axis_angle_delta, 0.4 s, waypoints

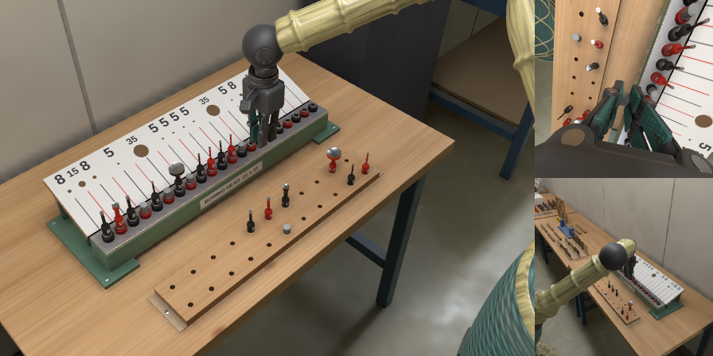R 757 -258 181, 0 1 -100, 97 -24 0, 13. Base. Camera 220 600 1043, 37 -61 -70, -85 -53 0

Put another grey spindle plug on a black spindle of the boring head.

position: 5.0 -6.8 -2.6; rotation: -0.80 -0.59 -0.09 0.5; gripper: 0.0
